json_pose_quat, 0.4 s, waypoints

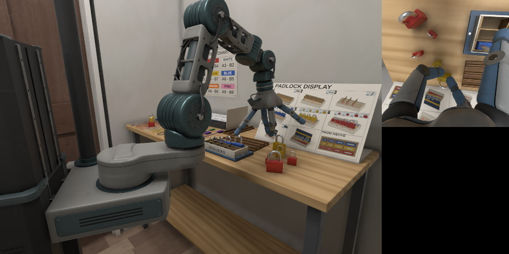R 592 121 921, 14 -5 -99, 31 95 0, 12, tips 0 -15 158, 124 0 138, 0 15 158, -124 0 138. Base. Camera 90 -571 1146, 26 94 -24, 96 -27 -4
{"arm": {"position": [0.592, 0.121, 0.921], "rotation": [0.075, 0.159, 0.984, -0.013], "gripper": 0.012, "thumb": [0.000, -0.015, 0.158], "index": [0.124, 0.000, 0.138], "middle": [0.000, 0.015, 0.158], "ring": [-0.124, 0.000, 0.138]}, "base": [0.000, 0.000, 0.000]}

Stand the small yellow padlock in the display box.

{"arm": {"position": [0.629, 0.084, 0.905], "rotation": [0.079, 0.161, 0.984, -0.013], "index": [0.123, 0.000, 0.139], "middle": [0.000, 0.015, 0.157], "ring": [-0.123, 0.000, 0.138]}}
